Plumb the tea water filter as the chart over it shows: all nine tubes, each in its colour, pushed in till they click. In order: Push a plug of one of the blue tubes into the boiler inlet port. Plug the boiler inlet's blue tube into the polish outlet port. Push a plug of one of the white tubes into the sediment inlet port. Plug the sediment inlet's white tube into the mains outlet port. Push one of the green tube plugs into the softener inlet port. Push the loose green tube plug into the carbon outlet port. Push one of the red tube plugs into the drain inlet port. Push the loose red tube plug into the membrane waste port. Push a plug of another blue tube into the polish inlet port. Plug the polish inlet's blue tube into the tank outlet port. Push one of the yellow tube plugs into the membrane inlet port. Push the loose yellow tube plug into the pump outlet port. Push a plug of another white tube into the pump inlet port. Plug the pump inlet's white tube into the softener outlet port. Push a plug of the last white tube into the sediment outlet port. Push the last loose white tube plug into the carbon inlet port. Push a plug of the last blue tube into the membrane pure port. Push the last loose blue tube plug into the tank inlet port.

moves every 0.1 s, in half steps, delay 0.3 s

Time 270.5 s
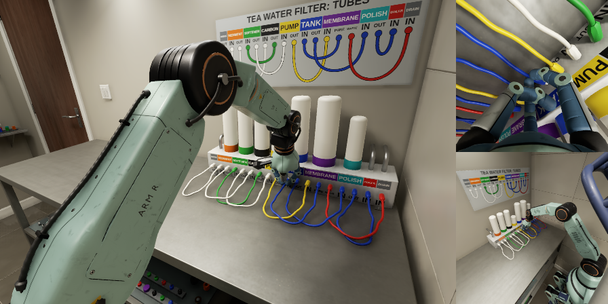C521 R542596423512594532533466588015t500529602i508499643m492498643e486504339

R508498514
R508498514
R505498514
R504500509m516504493
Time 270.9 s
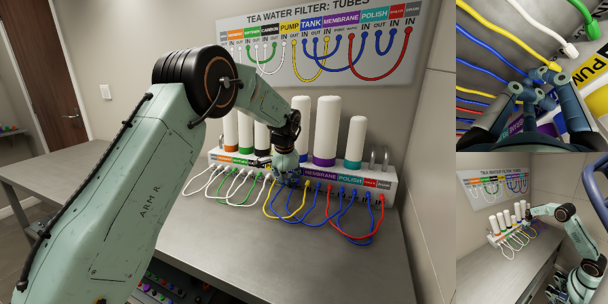C521 R542595425512594532533466588016t500529602i509495642m492495641e487505340

Ri483503492
hold
R503500508502502499500i483504493m515505494
R506500511509504496500
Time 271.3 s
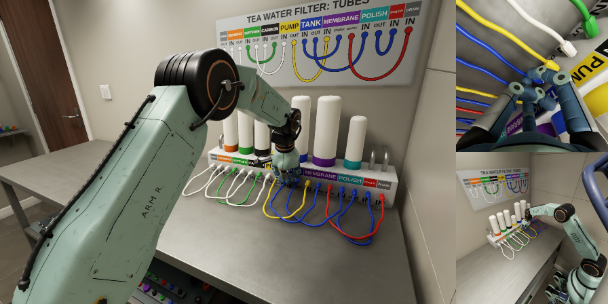C521 R543595426512594531533466588018t500529602i509494641m492493641e487506341

R507500517520506493500
R511500522524508489500
R514500522526510488500
R515498524523508488500
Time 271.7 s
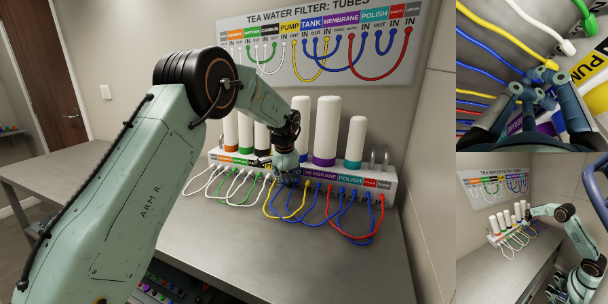C521 R543595426514593535535462586019t500529602i509492641m492492640e487505340

R516498525522508489500
R517498527518506491500
R516500525512504493500
R515500527
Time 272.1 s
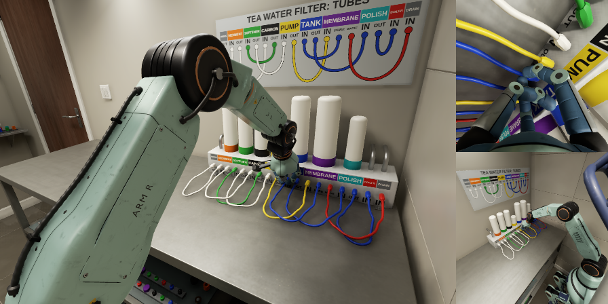C521 R544596429523585548536447577027t500529602i510485637m492485637e485502338

R516500528
hold
hold
hold
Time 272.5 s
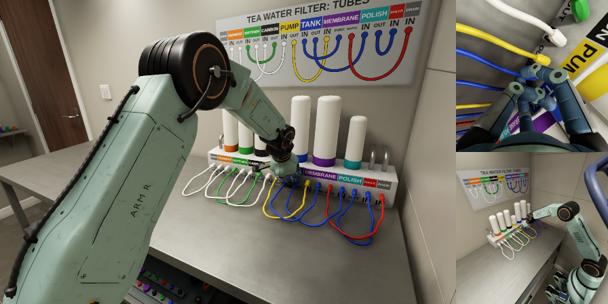C521 R545595430526581552537442573030t500529602i509482635m492482635e484501337

R508502514
R502502503
R498502494
R496502491502502499500
R496500491
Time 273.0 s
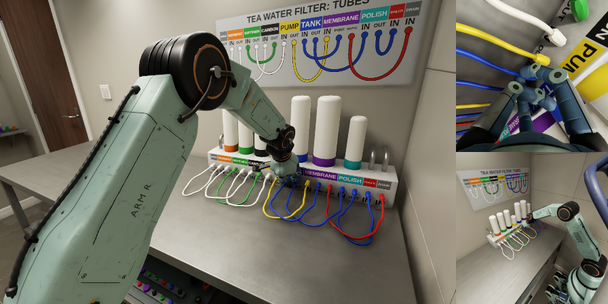C521 R545595430526581552537442572030t500529602i509482636m492482636e484501337

R496500491500500500500
R497500492
R498498497i482502491m516503492
R499498498m517501491
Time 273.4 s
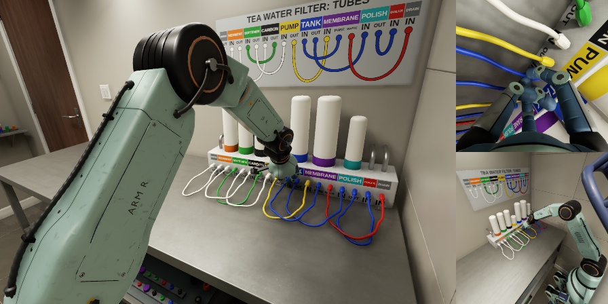C521 R543595427527581552537441572018t500529602i509493641m492493641e483499335

Ri481499489
Rm518500490
Rm518499490
Ri504504501m494504502
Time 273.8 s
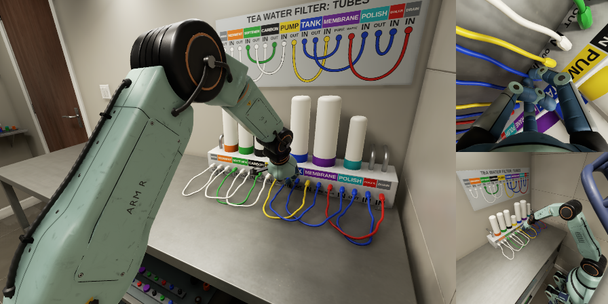C521 R543596426526581552537441572015t500529602i509497643m492497642e482498334

Ri510506499m490506500
Rm490506499
Ri510507499m489507500
Ri506508503m493508503
Ri502507504m497507504
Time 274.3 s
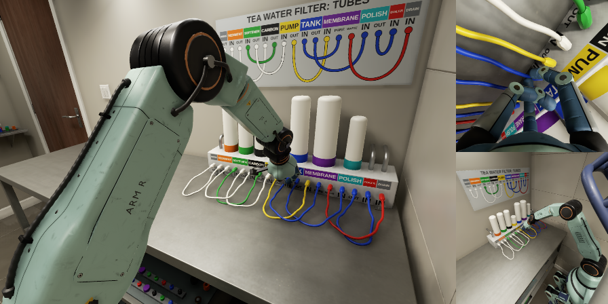C521 R543595426526581552537441572019t500529602i511499642m489499643e482498334

Ri499504504m501505503
Ri498502502m502502502
Ri498501501m502501501
hold
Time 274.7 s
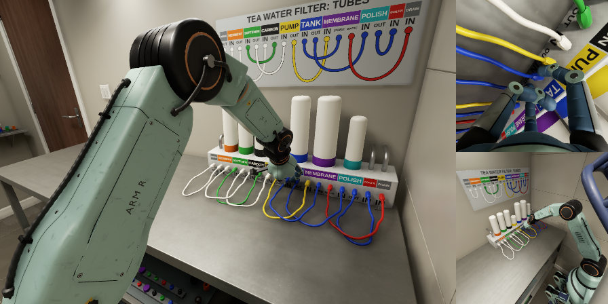C521 R543595426527581552537441572033t500529602i521508644m479508644e482498334

hold
R494484489
R487468479
R487454475
R487444475
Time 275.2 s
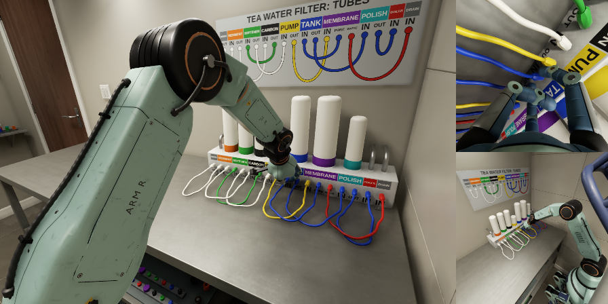C521 R543595426527581552537441572032t500529602i519510646m481510646e482498334

R486438478
R487440479
R493464488
hold
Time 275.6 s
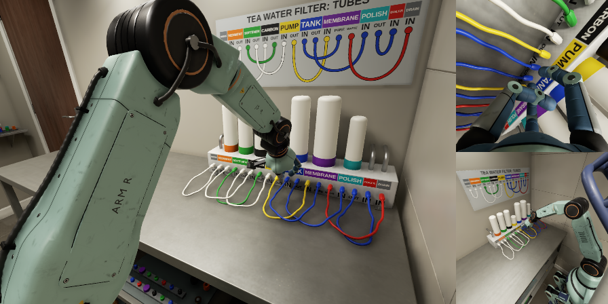C521 R540586421527581553537441572032t500529602i519510646m481510646e478492328

hold
hold
R489478486489500506500t500488520
R480458470480500510500t500454541i511506500m490507500
